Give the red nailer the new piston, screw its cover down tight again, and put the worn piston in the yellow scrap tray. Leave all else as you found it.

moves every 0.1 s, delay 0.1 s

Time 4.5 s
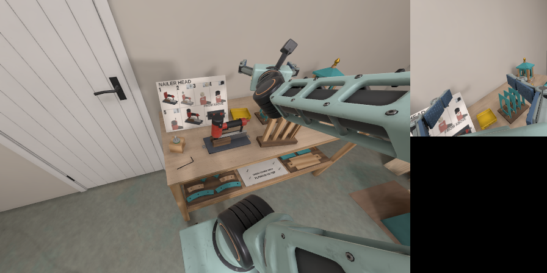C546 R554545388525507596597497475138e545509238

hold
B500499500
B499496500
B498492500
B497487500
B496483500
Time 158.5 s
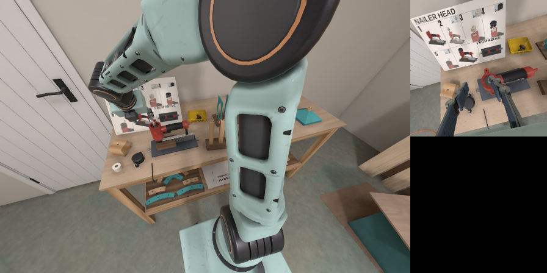C546 R428594370485582555596500527058e511504293

R452500461500504500500
R453507462500504500500
R454516463500503500500
R460529468500503501500
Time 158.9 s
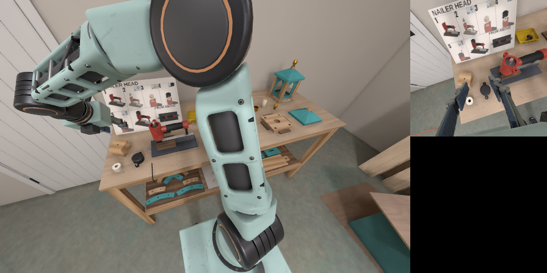C546 R409593354488582556598500522058e497509299

R467541473500503501500
R476550481500502500500
R484557488500502500500
R492560493500503501500e471525510
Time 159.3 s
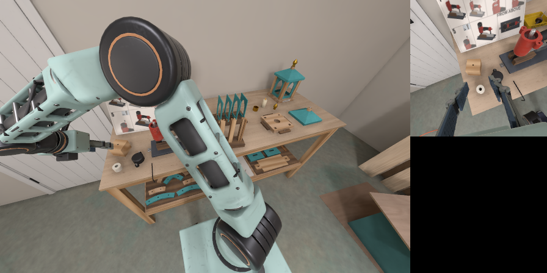C546 R392611340491582557599499516058e479520303

R497558497500503501500e475525510
R500539499
R500512500
hold
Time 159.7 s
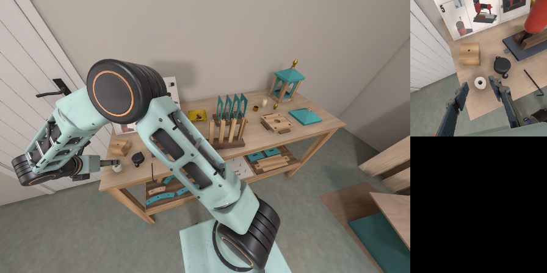C546 R390634338493582557599499512058e468530306

R500499500
hold
hold
R500509503
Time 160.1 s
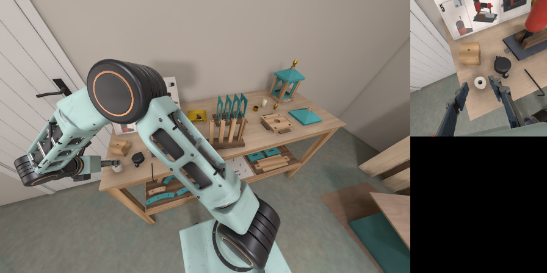C546 R390634338493582557599500513058e468529306

R499517506
R499520507
R499518506501501500500
R499513504
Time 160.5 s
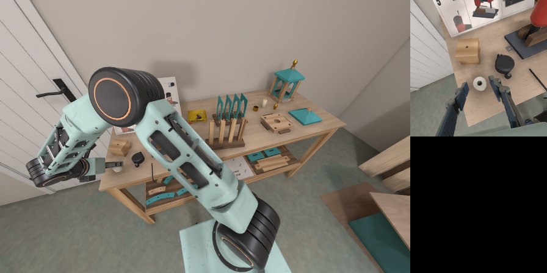C546 R389640340493582557599500513058e466532308

R500510502500500500500
R500505502
hold
hold
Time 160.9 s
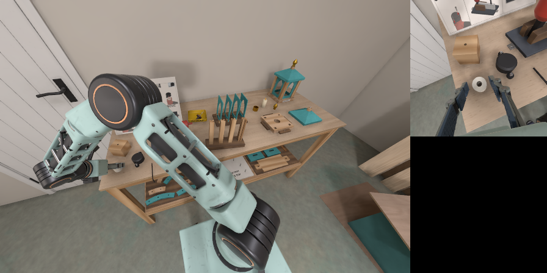C546 R389644342493582558599500512058e464535308

hold
R501500500500500500472
hold
hold
hold
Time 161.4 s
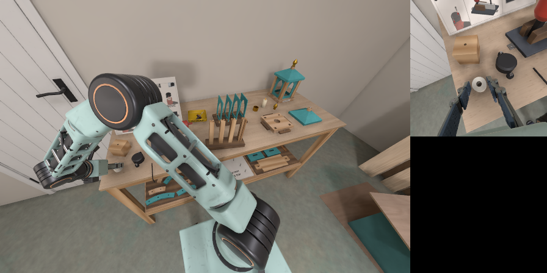C546 R389644342493582558599500512039e464535309

hold
hold
hold
hold
R500487500
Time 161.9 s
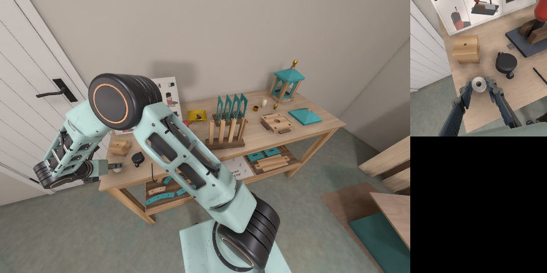C546 R389644342493582557599500512037e464535309

R500473500
R500458500500498500500
R500451500500497500500
R501445501500497500500e523478496
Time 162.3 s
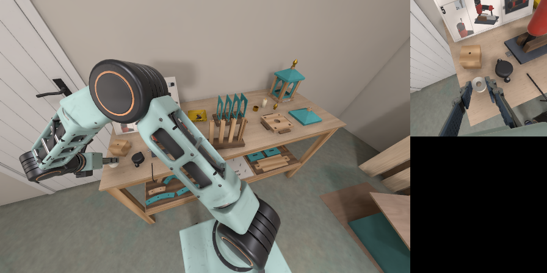C546 R389631342492582557599500514037e468530307

R503445503500498500500
R508445507499498500500
R513447510500497500500
R522452516500497500500
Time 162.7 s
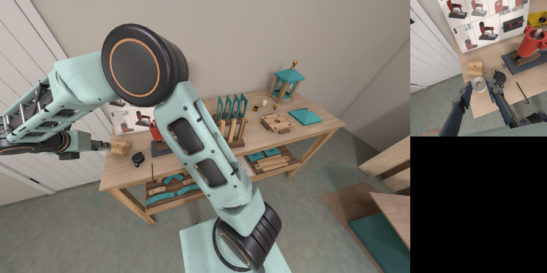C546 R392607344489582556598500518037e480520305

R530461522500497499500
R537471528500497499500
R541481531500498500500
R543490532500498500500
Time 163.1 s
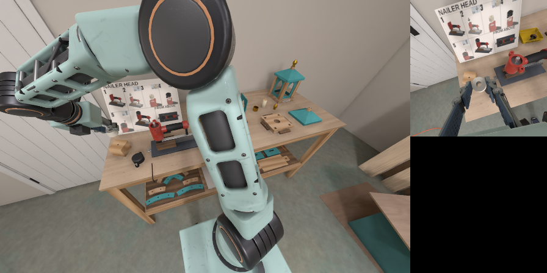C546 R406591354487582556597500523037e496510300

R545497533500497500500
R545502533500497499500
R546505533500498499500
R542512531500498500500
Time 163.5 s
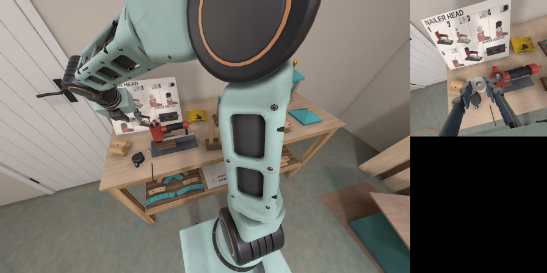C546 R425590369485582555596500527037e509505293

R536518526500498500500
R521514515
R507504505
hold
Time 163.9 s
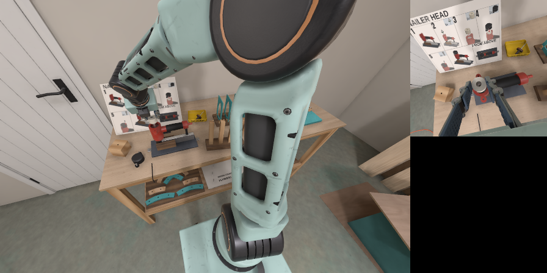C546 R438596378483582554596500529037e514504291

hold
R499500500500499500500
hold
hold
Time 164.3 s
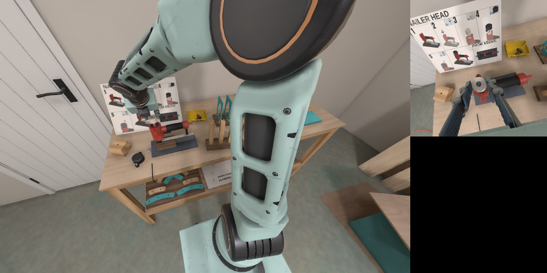C546 R438596378483582554595500530037e514504291

R500501499
R500502499
R500504499
R500505499
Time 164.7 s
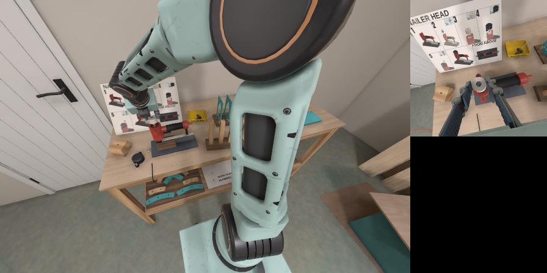C546 R438596378483582555595500530037e514504291

R500505500
R500505500
R500505500
R500505500
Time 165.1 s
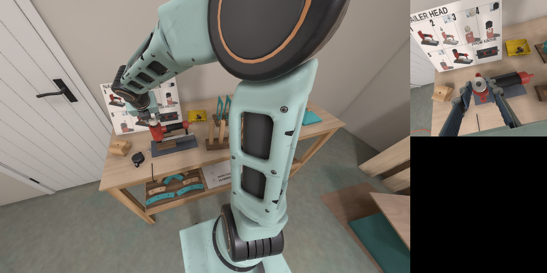C546 R438598378483582554595500530037e514504292

R500505500
R500506500
R500505500
R500505500
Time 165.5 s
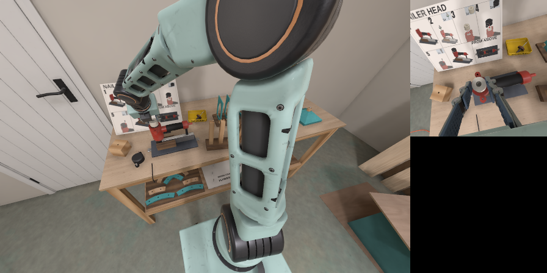C546 R438601378483582554595500530037e514504293

R500505500
R500505500
R500505499
R500505499
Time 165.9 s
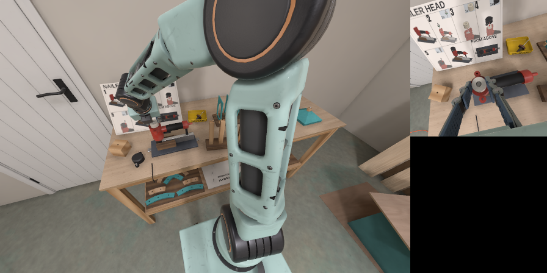C546 R438603378483582554595500530037e513505294

R500505500
R500505500
R500505500
R500506500
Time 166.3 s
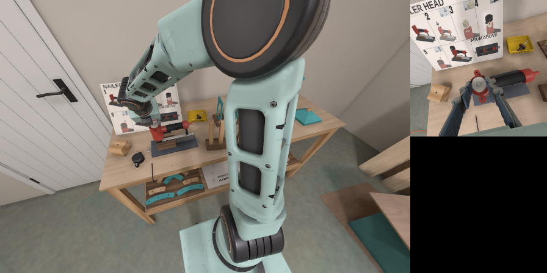C546 R438605377483582555595500530037e512505295

R500500500
hold
hold
hold
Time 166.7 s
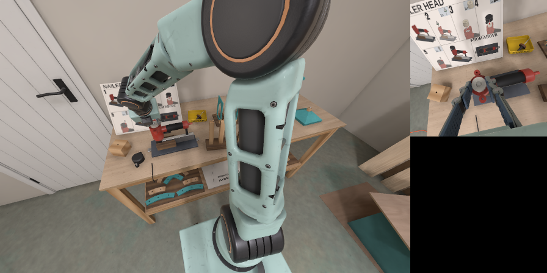C546 R438605377483582555595500530037e513505295

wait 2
R500500500500500500540
R500500500500500500540
R500500500500500500540
R500500500500500500537
